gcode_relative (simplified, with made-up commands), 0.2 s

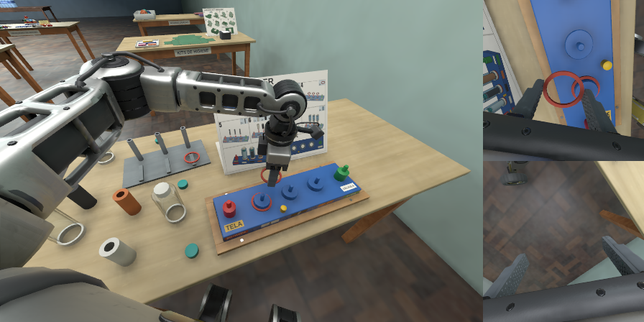R 330 -431 228, 1 0 -100, 100 9 1, 110. L 429 17 108, 0 1 -100, -99 -13 0, 58. Base. Head 15 46. Camera 118 21 464, 67 18 -72, 26 -97 0

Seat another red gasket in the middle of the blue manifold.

T2 G91 G1 X-2.9 Y-40.7 Z-6.7 A-0.2 B0.1 C1.9 S55.0
